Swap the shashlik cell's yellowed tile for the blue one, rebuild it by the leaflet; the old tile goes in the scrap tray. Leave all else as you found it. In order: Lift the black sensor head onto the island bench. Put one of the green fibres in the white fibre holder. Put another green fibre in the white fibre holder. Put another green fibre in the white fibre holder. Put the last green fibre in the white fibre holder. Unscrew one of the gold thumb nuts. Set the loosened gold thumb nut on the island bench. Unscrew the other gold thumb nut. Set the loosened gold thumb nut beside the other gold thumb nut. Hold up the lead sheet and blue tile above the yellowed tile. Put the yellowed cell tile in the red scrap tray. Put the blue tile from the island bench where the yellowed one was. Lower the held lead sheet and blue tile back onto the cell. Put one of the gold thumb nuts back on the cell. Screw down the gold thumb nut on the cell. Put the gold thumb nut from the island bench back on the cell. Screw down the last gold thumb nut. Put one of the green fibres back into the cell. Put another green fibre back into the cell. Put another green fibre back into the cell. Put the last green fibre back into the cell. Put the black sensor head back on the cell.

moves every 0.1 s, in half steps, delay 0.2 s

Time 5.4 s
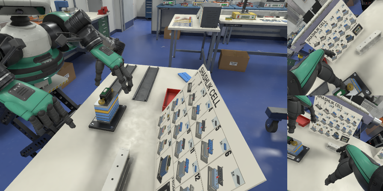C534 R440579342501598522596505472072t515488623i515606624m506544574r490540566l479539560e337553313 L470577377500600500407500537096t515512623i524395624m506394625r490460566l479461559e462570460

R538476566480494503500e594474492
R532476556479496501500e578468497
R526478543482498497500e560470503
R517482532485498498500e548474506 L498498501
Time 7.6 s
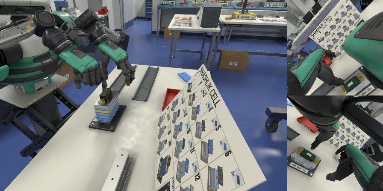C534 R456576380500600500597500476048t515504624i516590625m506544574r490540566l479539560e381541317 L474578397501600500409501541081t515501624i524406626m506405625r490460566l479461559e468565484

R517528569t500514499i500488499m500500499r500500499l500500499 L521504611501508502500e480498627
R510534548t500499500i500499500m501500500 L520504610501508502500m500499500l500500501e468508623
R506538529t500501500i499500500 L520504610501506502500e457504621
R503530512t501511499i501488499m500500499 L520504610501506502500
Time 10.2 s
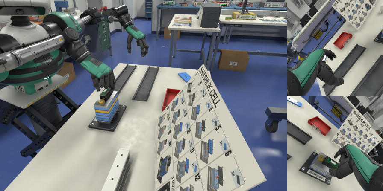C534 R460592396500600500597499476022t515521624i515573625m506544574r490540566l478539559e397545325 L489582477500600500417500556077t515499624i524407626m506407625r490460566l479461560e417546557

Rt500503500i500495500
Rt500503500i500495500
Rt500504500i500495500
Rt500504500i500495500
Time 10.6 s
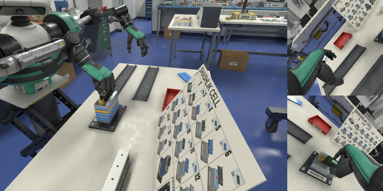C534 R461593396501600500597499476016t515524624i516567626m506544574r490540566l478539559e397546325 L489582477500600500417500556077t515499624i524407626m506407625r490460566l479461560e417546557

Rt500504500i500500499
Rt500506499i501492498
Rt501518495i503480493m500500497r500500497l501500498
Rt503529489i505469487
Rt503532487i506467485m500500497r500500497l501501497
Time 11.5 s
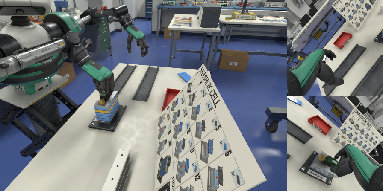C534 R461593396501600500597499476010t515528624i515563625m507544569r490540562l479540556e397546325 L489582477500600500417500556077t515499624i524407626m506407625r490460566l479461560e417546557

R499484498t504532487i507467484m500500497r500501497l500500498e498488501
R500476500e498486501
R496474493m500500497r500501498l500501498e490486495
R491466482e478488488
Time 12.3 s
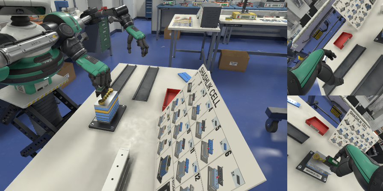C534 R457586388501600500597499476010t515529624i515563625m507544563r490541557l478541552e388543320 L489582477500600500417500556077t515499624i524407626m506407625r490460566l479461560e417546557

R456498405r499501499
R457498407
R458500406
R460506405
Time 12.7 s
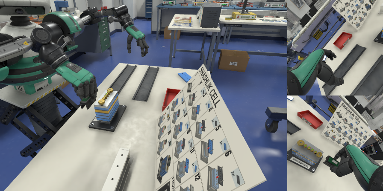C534 R448585368501600500597499476010t515529624i515563625m507545562r490542556l478542551e364548312 L489582477500600500417500556077t515499624i524407626m506407625r490460566l479461560e417546557

R467522408
R477540413
R481558423
R478572434500502500500
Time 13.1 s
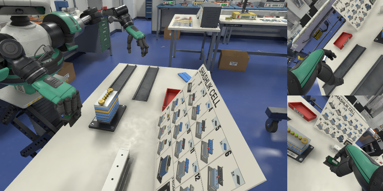C534 R441589349501600500597499476010t515529624i515563625m507545562r490542556l478542551e343552312 L489582477500600500417500556077t515499624i524407626m506407625r490460566l479461560e417546557

R471574445
R466572455
R467566466500500500500
R475560478
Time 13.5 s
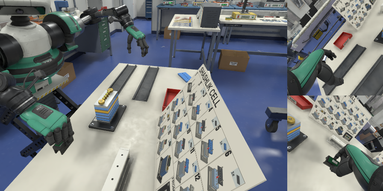C534 R435604336501600500597499475010t515529624i515563625m507545562r490542556l478542551e330555315 L489582477500600500417500556077t515499624i524407626m506407625r490460566l479461560e417546557

R485554488
R495544496
R500532500
R500522500
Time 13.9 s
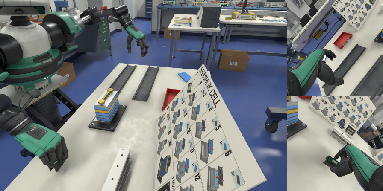C534 R432616333501600500597499475010t515529624i515563625m507545562r490542556l478542551e326555317 L489582477500600500417500556077t515499624i524407626m506407625r490460566l479461560e417546557

R500512500
hold
R500500500
hold
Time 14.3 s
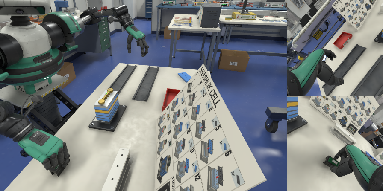C534 R432619333501600499597499475010t515529624i515563625m507545562r490542556l478542551e327555317 L489582477500600500417500556077t515499624i524407626m506407625r490460566l479461560e417546557

hold
Rt501517495i503482494
Rt499500500i500499500
Rt500499500i500501500
Rt500499500i500501500
Rt500499500i500502500
Rt500498500i500502500
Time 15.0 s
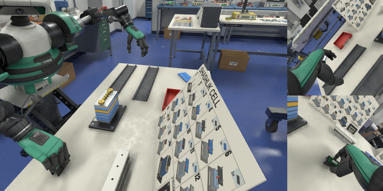C534 R432619333501600499597499475014t515526625i515565626m507545562r490542556l478542551e327555317 L489582477500600500417500556077t515499624i524407626m506407625r490460566l479461560e417546557

Rt500493499i500509499m500499504r500500503l501498502
Rt500493500m500498507r500499504l500499503
Rt500495500i500506500m500499509r501497504l501498505
Rt500499500r500499505l500499504
R500494500m499500505
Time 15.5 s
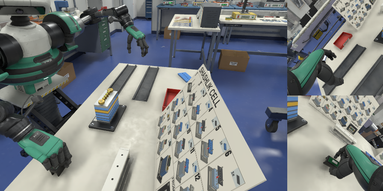C534 R432619333501600499597499475024t515519624i515574625m507543569r490541560l478540554e327555317 L489582477500600500417500556077t515499624i524407626m506407625r490460566l479461560e417546557

R500488500r500500504l500500502
R500476504r500500502
R505460511r500500502l501500502
R513444525
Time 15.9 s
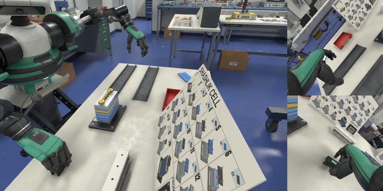C534 R432617333501600500597499475024t515520624i515574626m506543574r490540564l478540558e326555317 L489582477500600500417500556077t515499624i524407626m506407625r490460566l479461560e417546557

R522428543r500500501
R528420560
R533420569
R537432578e590486478
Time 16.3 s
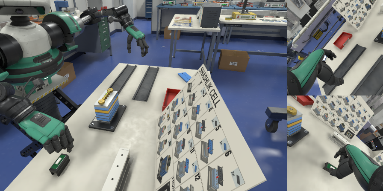C534 R436603341501600500597499475024t515520624i515574626m506543574r490541566l479540559e332555314 L489582477500600500417500556077t515499624i524407626m506407625r490460566l479461560e417546557

R541448585l500499501e607476483
R545464592
R545484597
R546494598
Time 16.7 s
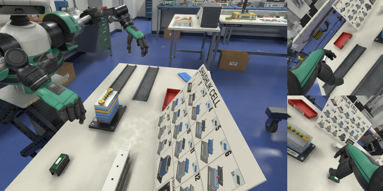C534 R445591362501600500597499475024t515520624i515574626m506543574r490540566l478539560e353551311 L489582477500600500417500556077t515499624i524407626m506407625r490460566l479461560e417546557

R546498594e619478521
R541498585
R533498573
R528500560
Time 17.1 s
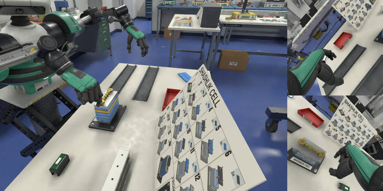C534 R453591379500600500597500475024t515520624i515574626m506543574r490540566l478539560e378547315 L489582477500600500417500556077t515499624i524407626m506407625r490460566l479461560e417546557

R523500549
R517502534
R509504518
R502506508
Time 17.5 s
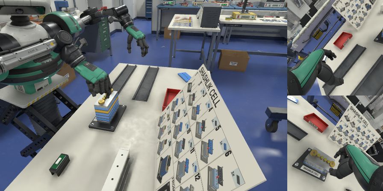C534 R458591389500600500597500475024t515520624i515574626m506543574r490540566l478539560e391546321 L489582477500600500417500556077t515499624i524407626m506407625r490460566l479461560e417546557

hold
R500502500
hold
hold
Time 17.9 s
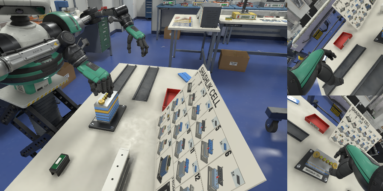C534 R459592390501600500597500475024t515520624i515574626m506543574r490540566l478539560e392546321 L489582477500600500417500556077t515499624i524407626m506407625r490460566l479461560e417546557

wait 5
R500512500t500505500i500494500
R498522501
R497524499i500494500
R499516498t500503500i500494499
Rt500503501i500494500
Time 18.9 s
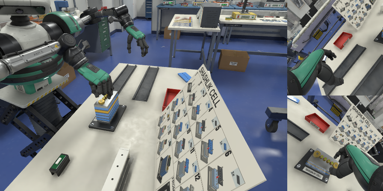C534 R459595390500600500597500476017t515524624i515570626m506543574r490540566l478539560e392548321 L489582477500600500417500556077t515499624i524407626m506407625r490460566l479461560e417546557

R500502500t500503500i500495500
Rt500504500i500496500
Rt500506500i500494500
hold
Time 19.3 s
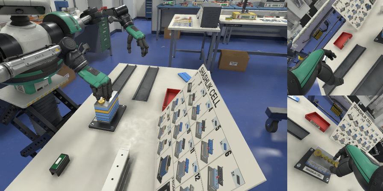C534 R459596390501600500597500475011t515527625i516564626m506543574r490540566l478539560e392548321 L489582477500600500417500556077t515499624i524407626m506407625r490460566l479461560e417546557

Rt500505500i500495500
Rt500505500i501494500
Rt500505500i501494500
Rt500502499i500497499
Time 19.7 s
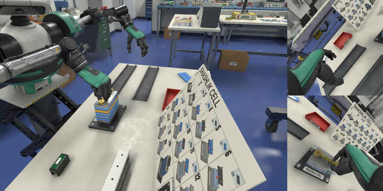C534 R459596390501600500597500475003t515533625i516558626m506543574r490540566l478539560e392548321 L489582477500600500417500556077t515499624i524407626m506407625r490460566l479461560e417546557

Rt501507498i501493497m500500498r500500498l501501498
Rt501508497i502492496m501500497r500500497
Rt501509497i502491497l501500497
Rm500500497r500500497l500500497
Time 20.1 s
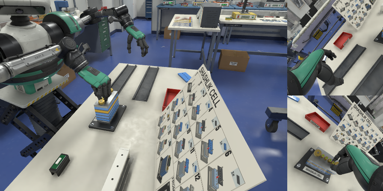C534 R459596390501600500597500475001t515534625i516556626m506543573r490540565l479539559e392549321 L489582477500600500417500556077t515499624i524407626m506407625r490460566l479461560e417546557

Rm500500497r500500497
Rm500500497r500500497l500500498
Rt501508498m500500497r500500497l501501498
hold
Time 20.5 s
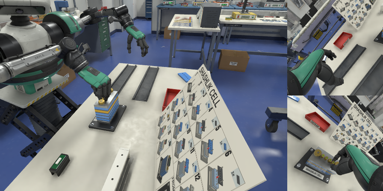C534 R459596390501600500597500475001t515534624i517556626m506543569r490540561l479539555e392549321 L489582477500600500417500556077t515499624i524407626m506407625r490460566l479461560e417546557

Rm500500497r500501498l500501498
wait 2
R500494500m500501499r500501499l500501499
R500486500
R498472501
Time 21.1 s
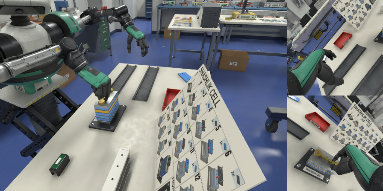C534 R459596390501600500597500475001t515534624i517556626m507543565r490541558l478541553e392548321 L489582477500600500417500556077t515499624i524407626m506407625r490460566l479461560e417546557

R498458501e499478503
R500440500e498468504
R500428500e499466506
R500420500e499468506
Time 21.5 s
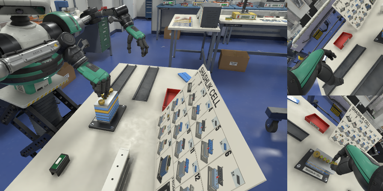C534 R459590390501600500597499475001t515534624i517556626m506544564r490542557l478542552e392544322 L489582477500600500417500556077t515499624i524407626m506407625r490460566l479461560e417546557

R500424500e499468506
R503438489
R504462472
R511480437
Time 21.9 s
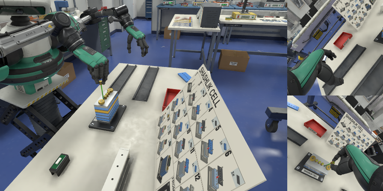C534 R459574390501600501597499476001t515534624i517556626m506544564r490542557l478542552e391538322 L489582477500600500417500556077t515499624i524407626m506407625r490460566l479461560e417546557

R515494406
R518504388
R519508385
R520512387e439520477
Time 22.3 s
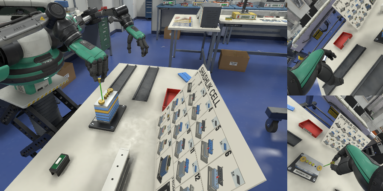C534 R461571376501600501597500476001t515534624i517556626m506544564r490542557l478542552e381542317 L489582477500600500417500556077t515499624i524407626m506407625r490460566l479461560e417546557

R519514390t502509498
R519514390
R519516390
R519516390
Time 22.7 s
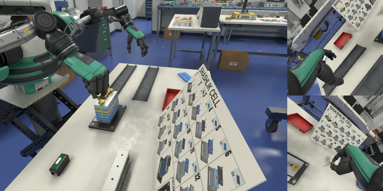C534 R466574349500600500597500476001t516534625i517556626m506544564r490542557l478542552e370546313 L489582477500600500417500556077t515499624i524407626m506407625r490460566l479461560e417546557

R519516390
R517514391
R519514397e494502499
R516512408
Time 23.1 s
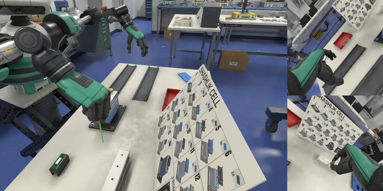C534 R469577329500600501597500476001t516534625i517556626m506544564r490542557l478542552e366549312 L489582477500600500417500556077t515499624i524407626m506407625r490460566l479461560e417546557

R514510419
R511512437
R508514453
R504516472
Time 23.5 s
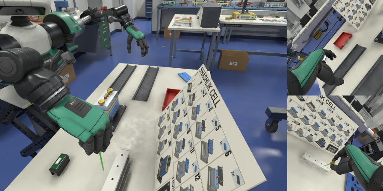C534 R473579310500600500597500475001t516534625i517556626m506544564r490542557l478542552e366550312 L489582477500600500417500556077t515499624i524407626m506407625r490460566l479461560e417546557

R502516487
R501510497
hold
hold
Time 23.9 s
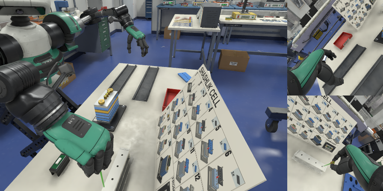C534 R474583305501600500597499475001t516534625i517556626m506544564r490542557l478542552e367551312 L489582477500600500417500556077t515499624i524407626m506407625r490460566l479461560e417546557

hold
Rl501499500
hold
hold
Rl501499501
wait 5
R502514499
R502528499
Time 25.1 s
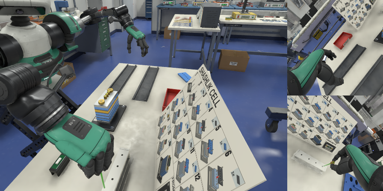C534 R474583305501600500597499475001t516534625i517556626m506544564r490542558l479540553e366551312 L489582477500600500417500556077t515499624i524407626m506407625r490460566l479461560e417546557

R501530497
R501518497497500499500
R500512500
R500512500
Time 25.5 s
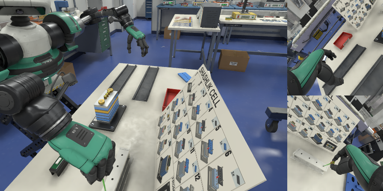C534 R474588304501600499597499475001t516534625i517556626m506544564r490542558l479540553e366552312 L489582477500600500417500556077t515499624i524407626m506407625r490460566l479461560e417546557

R500508500
hold
hold
R498522501
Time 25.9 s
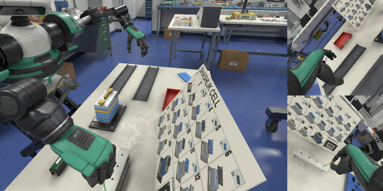C534 R474590304501600499597499475001t516534625i517556626m506544564r490542558l479540553e366553312 L489582477500600500417500556077t515499624i524407626m506407625r490460566l479461560e417546557

R498542501
R500552500
R500544500
R500530500
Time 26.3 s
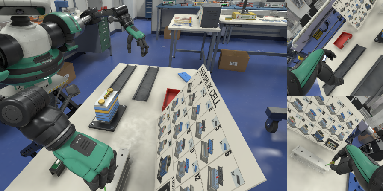C534 R474597304501600499597499475001t516534625i517556626m506544564r490542558l479540553e365555312 L489582477500600500417500556077t515499624i524407626m506407625r490460566l479461560e417546557

R500516500
R500506500
hold
hold
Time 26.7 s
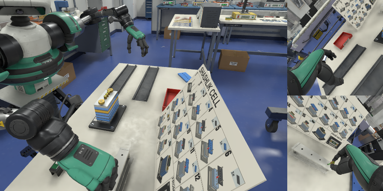C534 R474601304501600499597499475001t516534625i517556626m506544564r490542558l479540553e365556312 L489582477500600500417500556077t515499624i524407626m506407625r490460566l479461560e417546557

Rt501507498i501493498
Rt500502499i500498499
Rt500499500i500501500
Rt500499500i500501500
Rt500498500i500502500
Rt500498500i500502500
Rt500495500i499507500m500500502r500500501l500500501
Rt500493500i499509500r500498503l500499502
Rt500495500m500497505r500497504l500499505
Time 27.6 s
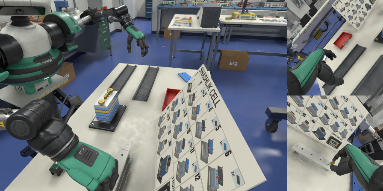C534 R474601304501600499597499475007t516531625i517560626m506544565r490542558l479540553e365556312 L489582477500600500417500556077t515499624i524407626m506407625r490460566l479461560e417546557

Rm500498505r500499505
hold
Rm500500502r500501503l500500502
Rm500500502
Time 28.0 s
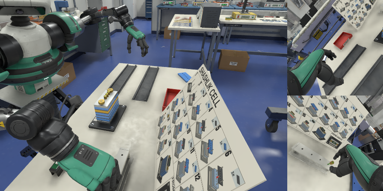C534 R474601304501600499597499475014t515526625i516568626m507542571r491540564l479539558e365556312 L489582477500600500417500556077t515499624i524407626m506407625r490460566l479461560e417546557

Rm500500502r499500502
R500498500l500500501
R500490500m500501501
R498482501m500501501
R498468508e500484500
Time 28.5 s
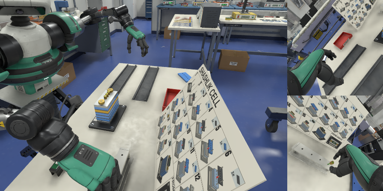C534 R474600304501600499597499475014t515526625i516568626m507542573r490540566l478539560e365556312 L489582477500600500417500556077t515499624i524407626m506407625r490460566l479461560e417546557

R495456519m500501501
R491456550
R488470583
R485482601
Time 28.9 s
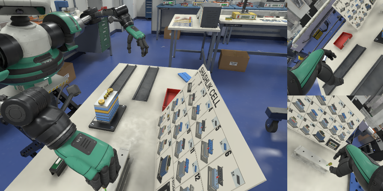C534 R473592311501600499597499475015t515526625i516568626m507543574r490540566l478539560e364553312 L489582477500600500417500556077t515499624i524407626m506407625r490460566l479461560e417546557

R483492607
R483498607503500501500
R483500607e513492502
R483500607
